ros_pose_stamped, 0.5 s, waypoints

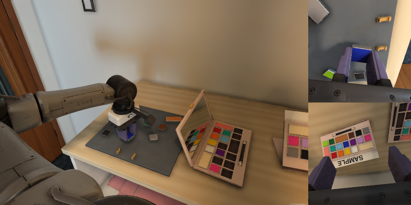R 515 -51 1088, 0 0 -100, 0 100 0, 94. L 425 485 844, 1 1 -100, -96 29 -1, 29. Base. Camera 11 182 1290, 76 36 -54, 41 -91 -3
right_pose: {position: {x: 0.5152, y: -0.0513, z: 1.0876}, orientation: {x: 0.000, y: -1.000, z: 0.000, w: 0.000}}
right_gripper: {position: 0.0940}
left_pose: {position: {x: 0.4247, y: 0.4853, z: 0.8438}, orientation: {x: -0.598, y: 0.802, z: 0.000, w: 0.005}}
left_gripper: {position: 0.0289}
base: {forward: 0.0000, left: 0.0000, turn_left: 0.000}

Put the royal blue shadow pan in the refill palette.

right_pose: {position: {x: 0.5153, y: -0.0514, z: 1.0878}, orientation: {x: 0.000, y: -1.000, z: 0.000, w: 0.000}}
left_pose: {position: {x: 0.3436, y: 0.3078, z: 0.8424}, orientation: {x: -0.631, y: 0.776, z: 0.002, w: 0.000}}
left_gripper: {position: 0.0009}
base: {forward: -0.0001, left: 0.0000, turn_left: 0.000}
